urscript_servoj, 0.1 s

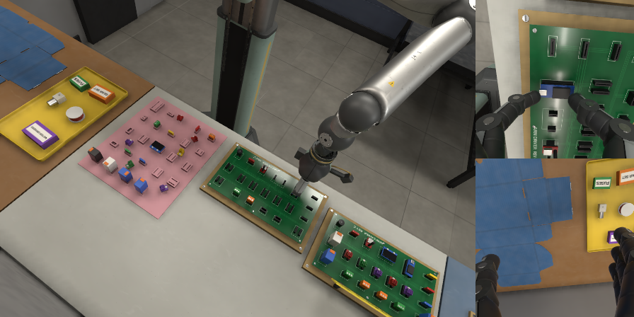R joints -34 137 23 90 -69 38 30, 536 -447 334, 0 0 -100, 0 100 0, 126, tips 0 -75 145, 23 74 147, 0 74 147, -23 74 147. L joints 101 92 -124 112 -66 -10 -69, 347 502 55, 3 0 -100, 100 5 3, 31, tips 0 25 145, 23 -102 129, 0 -24 147, -23 -102 129. Torso joints 778. Base. Camera 795 484 728, -51 -21 -84, -56 82 13
servoj([-0.5867, 2.3908, 0.3971, 1.5665, -1.1972, 0.6565, 0.5312]) # right
rq_move(0) # right
set_thumb([0.000, -0.075, 0.145]) # right
set_index([0.023, 0.074, 0.147]) # right
set_middle([0.000, 0.074, 0.147]) # right
set_ring([-0.023, 0.074, 0.147]) # right
servoj([1.7577, 1.5972, -2.1728, 1.9556, -1.1567, -0.1678, -1.1957]) # left
rq_move(192) # left
set_thumb([0.000, 0.025, 0.145]) # left
set_index([0.023, -0.102, 0.129]) # left
set_middle([0.000, -0.024, 0.147]) # left
set_ring([-0.023, -0.102, 0.129]) # left
set_torso([0.778])
set_base([0.000, 0.000, 0.0000])

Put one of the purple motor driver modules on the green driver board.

servoj([1.7702, 1.6003, -2.1513, 1.9703, -1.1915, -0.1621, -1.1797]) # left
rq_move(194) # left
set_index([0.023, -0.103, 0.129]) # left
set_middle([0.000, -0.023, 0.147]) # left
set_base([0.000, 0.000, -0.0004])
